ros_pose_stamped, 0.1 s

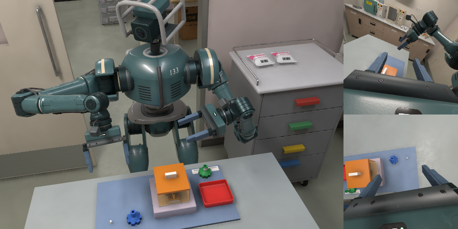R 449 -218 212, 46 5 -89, 10 -99 0, 110. L 426 45 294, 12 -97 -20, -98 -14 13, 70. Base. Camera 1170 -105 927, -79 11 -60, 17 99 -3
right_pose: {position: {x: 0.4494, y: -0.2177, z: 0.2116}, orientation: {x: -0.970, y: -0.050, z: -0.237, w: 0.012}}
right_gripper: {position: 0.1100}
left_pose: {position: {x: 0.4264, y: 0.0447, z: 0.2935}, orientation: {x: 0.611, y: -0.476, z: 0.445, w: 0.449}}
left_gripper: {position: 0.0700}
base: {forward: 0.0000, left: 0.0000, turn_left: 0.000}

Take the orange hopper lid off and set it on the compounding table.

left_pose: {position: {x: 0.4543, y: 0.0246, z: 0.2815}, orientation: {x: 0.675, y: -0.431, z: 0.439, w: 0.406}}
base: {forward: -0.0001, left: 0.0000, turn_left: 0.000}
